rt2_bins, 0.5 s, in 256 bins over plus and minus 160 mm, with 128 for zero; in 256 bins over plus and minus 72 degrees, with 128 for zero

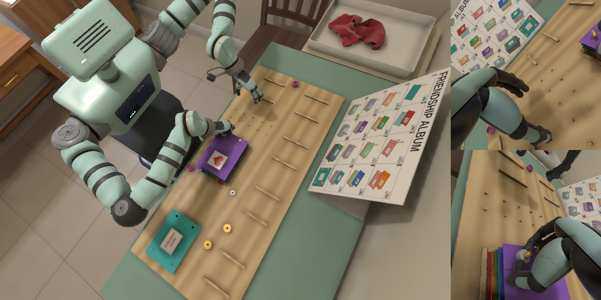R 477 77 833, 0 0 -100, 62 79 0, 9, tips 15 23 90, 15 52 92, 5 37 53. L 493 229 893, 0 0 -100, -100 0 0, 64, tips 13 -1 105, 18 -77 106, 4 -78 105. Base. Camera 739 -164 1551, -29 24 -93, 84 53 -13

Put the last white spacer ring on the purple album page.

0 161 84 146 128 128 113 206 127 126 128 127 132 128 128 128 132 128 128 128 128 128 128 51 128 128 128 128 128 128 128 128 128 128 128 128
